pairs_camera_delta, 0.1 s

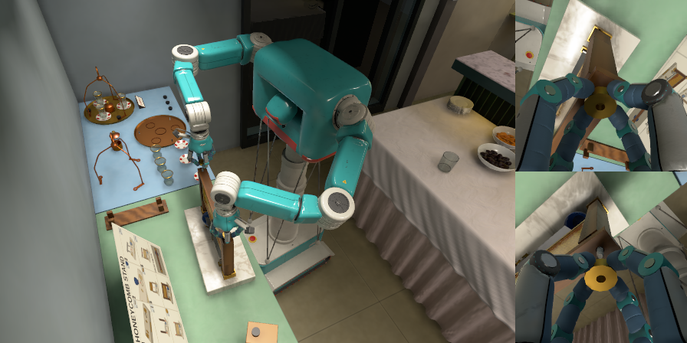R -199 -35 1196, -6 68 73, 87 -32 37, 19, tips 0 -16 122, 16 0 123, 0 17 122, -17 0 122. L -94 194 1020, -5 70 71, 10 72 -69, 20, tips 0 16 122, 17 0 122, 0 -17 123, -17 0 122. Base. Camera 1160, 4 -70 -71

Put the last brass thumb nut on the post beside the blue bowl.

R: position x=-1 y=+8 z=+7 rotation rx=-0.2 ry=-0.3 rz=+0.2 grip=-15 thumb thumb_x=+0 thumb_y=+30 thumb_z=-23 index index_x=-41 index_y=+1 index_z=-37 middle middle_x=-2 middle_y=-40 middle_z=-35 ring ring_x=+37 ring_y=+2 ring_z=-29 | L: position x=+0 y=-1 z=-1 grip=-15 thumb thumb_x=+0 thumb_y=-23 thumb_z=-15 index index_x=-29 index_y=-1 index_z=-18 middle middle_x=-1 middle_y=+34 middle_z=-25 ring ring_x=+27 ring_y=-1 ring_z=-17
